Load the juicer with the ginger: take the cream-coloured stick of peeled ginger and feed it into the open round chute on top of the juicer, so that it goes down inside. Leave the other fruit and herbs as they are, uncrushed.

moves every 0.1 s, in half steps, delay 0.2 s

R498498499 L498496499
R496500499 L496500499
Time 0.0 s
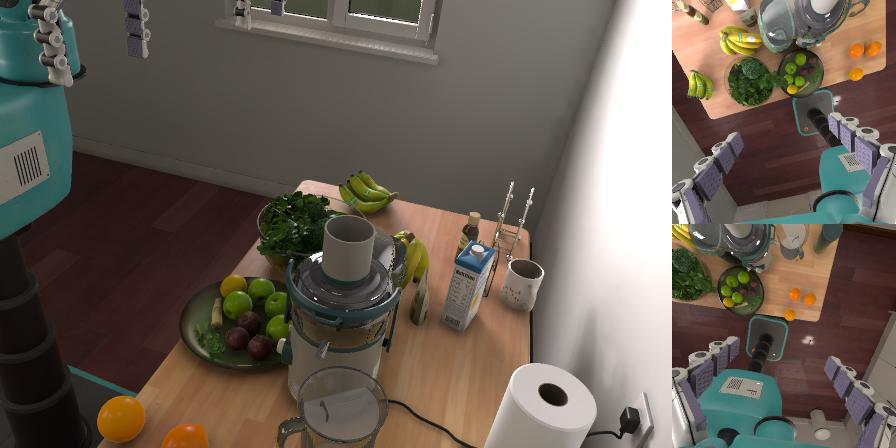C533 R437556411500600500464500407116e336469435 L474560504500600500464500407116e372469518

R496506499e504510499 L496506499e504510499
R496516501e502520499 L496516499e504520499
R498528501e502534499 L498528501e504534499
R498540501e504544499 L498538501e504544499
R498550499e504552499 L498550501e504552499
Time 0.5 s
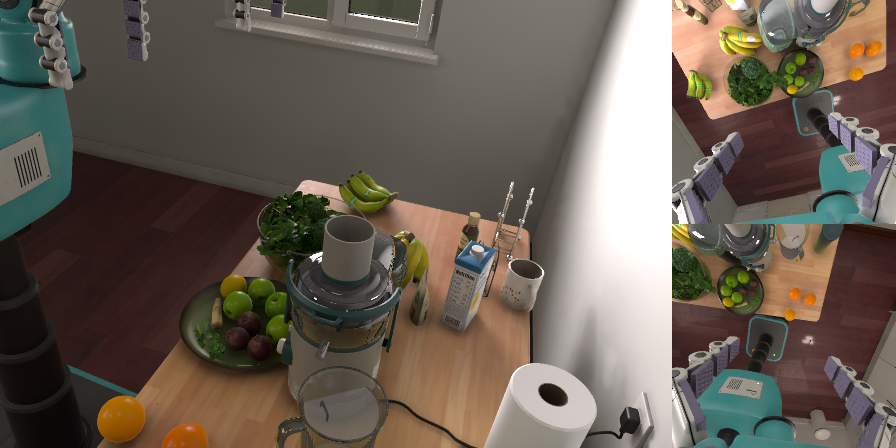C533 R437558411500600500464500407116e336471435 L474562504500600500464500407116e372472518

R498560499e507556498 L498560499e506556500
R498564499e507556498 L498564499e507558498
R496560499e504556499 L496560499e506556500
R496554501e504556499 L496554499e504556499
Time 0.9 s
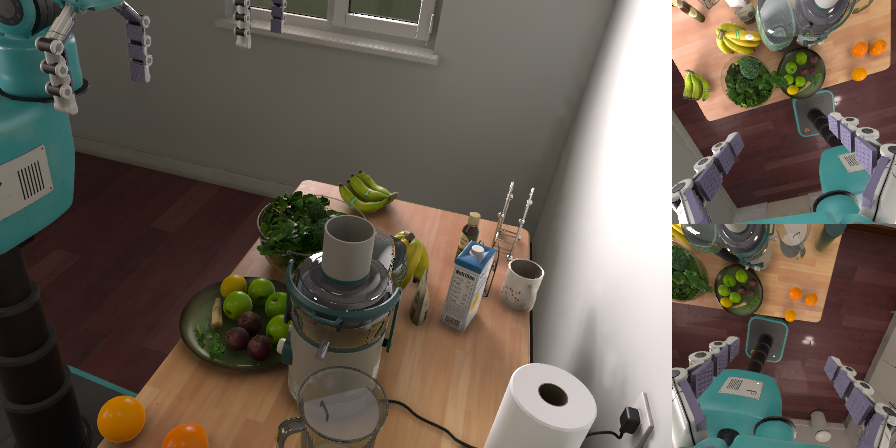C533 R437567411500600500464500407116e336480435 L474571504500600500464500407116e372480518

R496552501e502556499 L496552501e502556499
R496552501e504556499 L496552501e504556499
R498554499e504556499 L498554501e504556499
R498552499e504556499 L498552499e504556499
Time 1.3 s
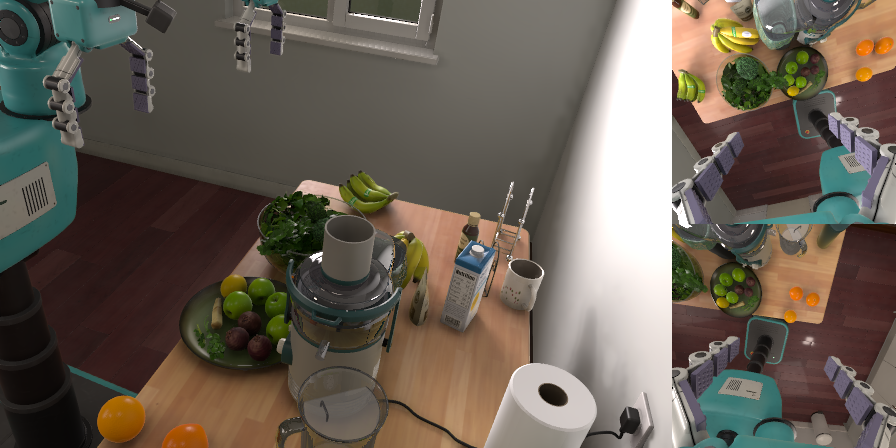C533 R437577411500600500464500407116e336489435 L474581504500600500464500407116e372489518

R498554499e504556499 L498552499e504556499
R498552499e502556499 L498550499e502556499
R496552501e504556499 L496552501e504556499
R498550501e502556499 L496552501e502556499
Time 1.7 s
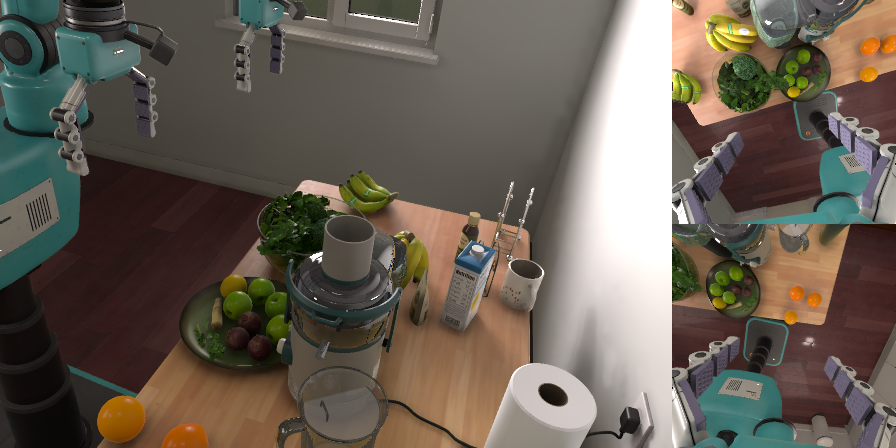C533 R437587411500600500464500407116e336498435 L474591504500600500464500407116e372498518

R498552501e502556499 L496554501e504556499
R498550499e504556499 L498550499e504556499
R498552499e504556499 L498550499e504556499
R496552499e502556499 L498550499e504556499
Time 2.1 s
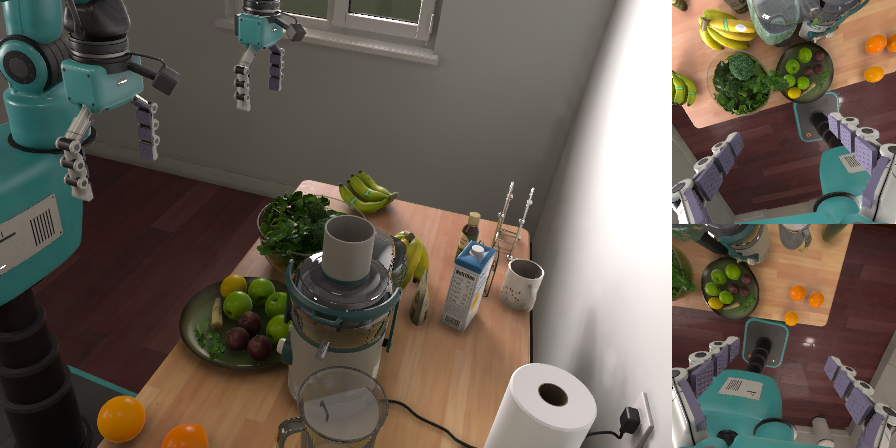C533 R437595411500600500464500407116e336507435 L474599504500600500464500407116e372507518

R496552499e502556499 L498552499e504556499
R496554499e502556499 L498554499e504556499
R498554499e504556499 L498554499e504556499
R498552501e504556499 L498552499e502556499
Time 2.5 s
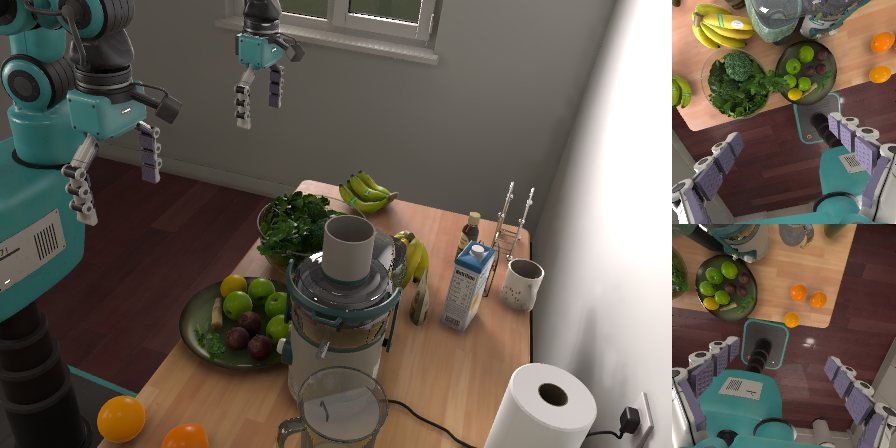C533 R437604411500600500464500407116e336516435 L474608504500600500464500407116e372516518

R498550501e502556499 L496550501e502556501
R498550501e502556499 L496550501e502556501
R498550499e502556499 L496548501e502556501
R498544499e502556501 L498544499e500556500
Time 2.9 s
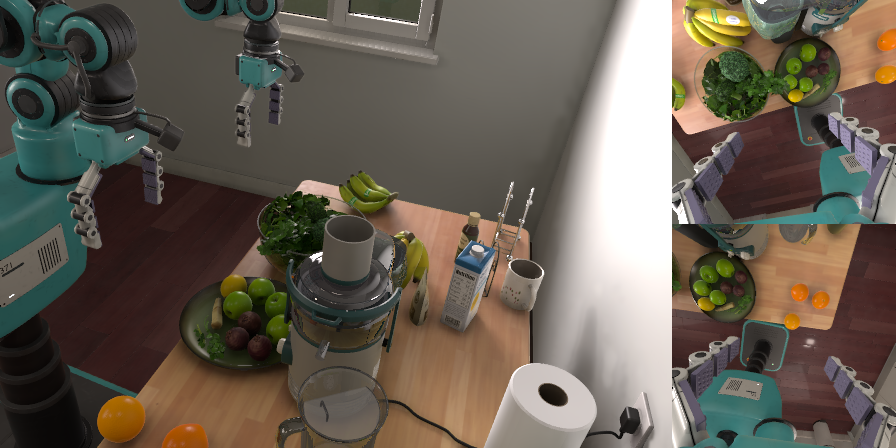C533 R437614411500600500464500407116e336525435 L474618504500600500464500407116e372525518

R498534499e500548500 L498534499e500548500
R498520499e500534500 L498522499e500534500
R496510501
hold
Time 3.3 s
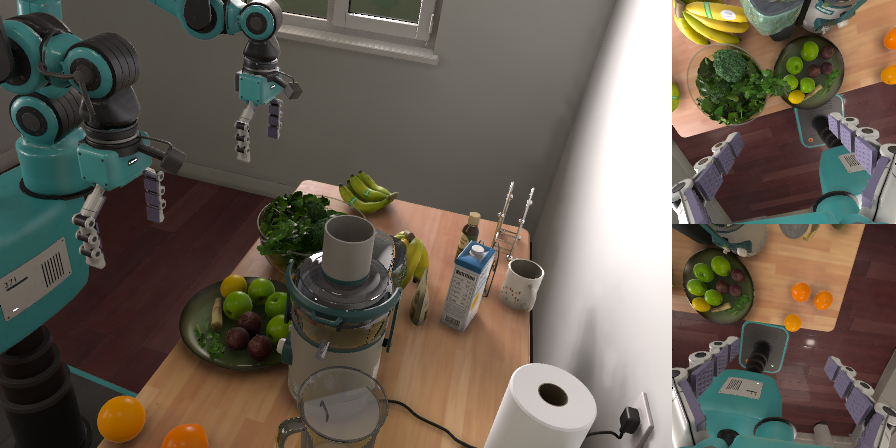C533 R437621411500600500464500407116e336533435 L474625504500600500464500407116e372533518

hold
hold
R498498499
hold
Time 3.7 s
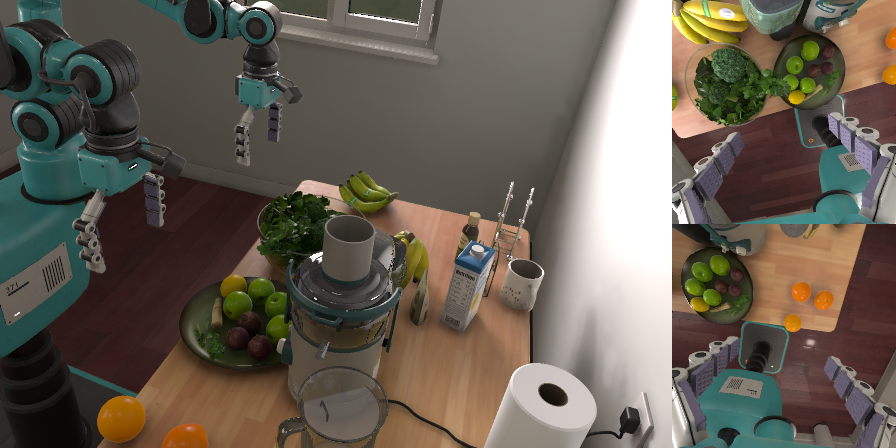C533 R437621411500600500464500407116e336534435 L474625504500600500464500407116e372534518

R498498499
R502508507
R508520517502502501492
R515542534505510504500
R523560549508518507478
R529576558514528510500
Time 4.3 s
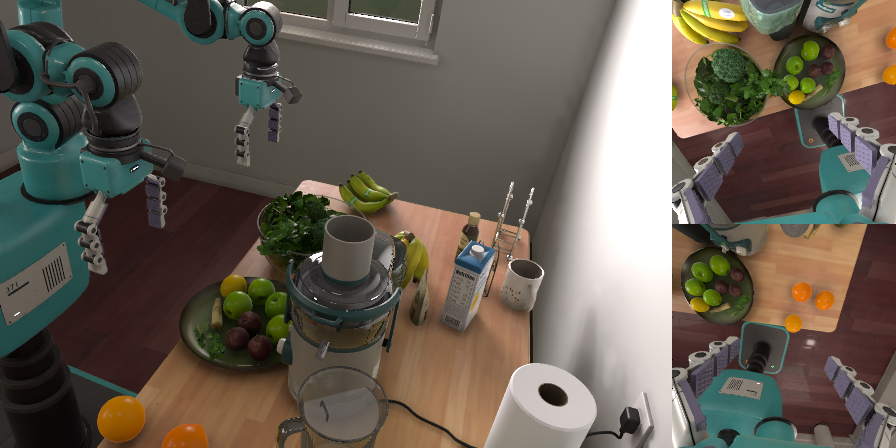C533 R438623412500600500463500407114e338534435 L474625504500600500464500407116e372534518

R531582563517534513482
R533584566520538516500
R531584565520540516477
R531586565520540516500
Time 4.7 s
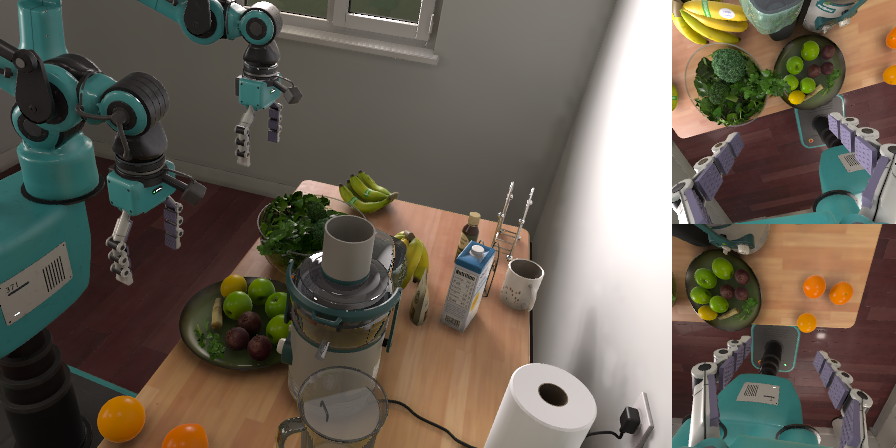C533 R443637423493599510447505415078e351536433 L474625504500600500464500407116e372534518

R529586565520540516479
R529586565522540517500
R528588562522540517485
R526588562522540517500
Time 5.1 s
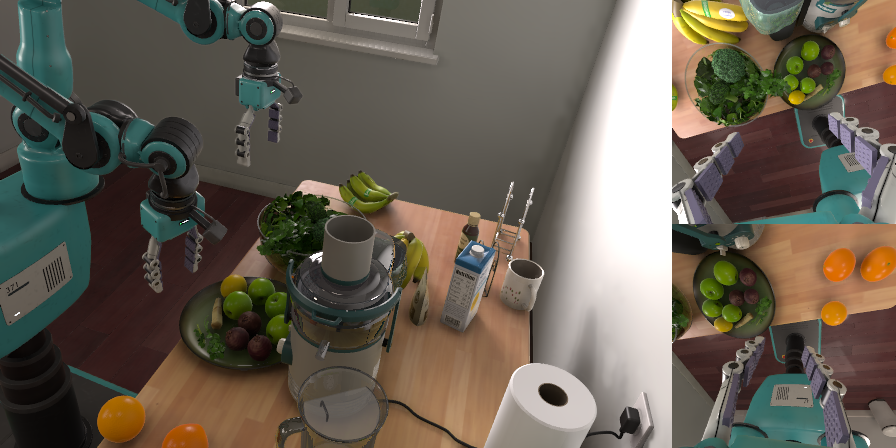C533 R449652434488597523429507430046e366542432 L474625504500600500464500407116e372534518

R526590562520540516496
R524590561520540516500
R522590559520540516500
R521592556521540514500
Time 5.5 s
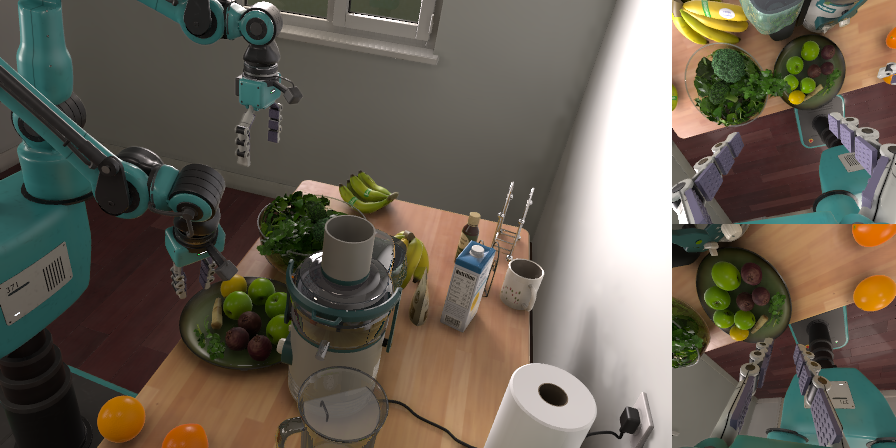C533 R453667444485592537414507449031e380550430 L474625504500600500464500407116e372534518

R519594556521540514500
R514596552519538514500
R511596549517532513500
R505586539512524510500
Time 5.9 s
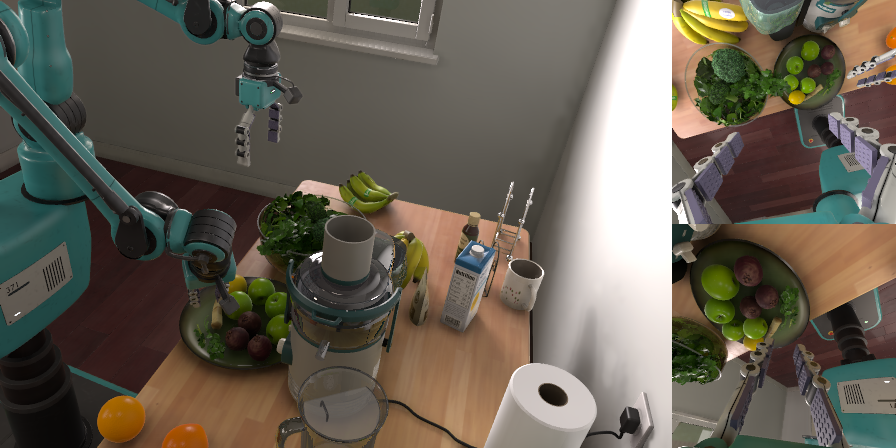C533 R457681452487586549405504468031e393561429 L474625504500600500464500407116e372534518

R502568530
R499542516
R498520508
R498506501500500500500
